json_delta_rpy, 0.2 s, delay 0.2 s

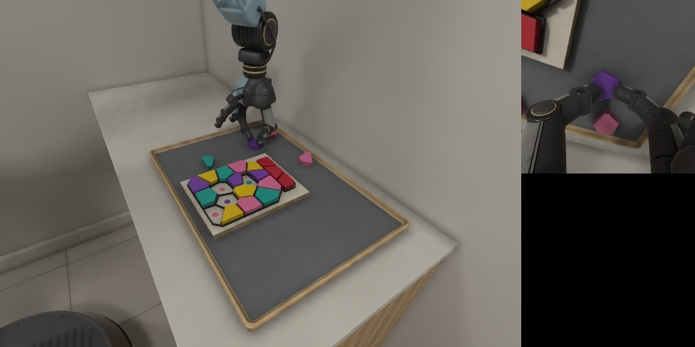R 812 175 43, 0 0 -100, -40 91 0, 15, tips 0 -22 176, 30 119 161, 0 17 179, -30 116 164. Camera 509 -448 444, 37 70 -62, 89 -45 2

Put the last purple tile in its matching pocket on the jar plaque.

{"arm": {"position": {"x": -2.5, "y": -2.9, "z": 13.1}, "rotation": {"roll": 0.0, "pitch": 0.0, "yaw": -0.5}, "grip": 0.01, "index": {"index_x": 0.0, "index_y": -4.6, "index_z": 2.4}, "ring": {"ring_x": 0.0, "ring_y": -1.1, "ring_z": -0.3}}}
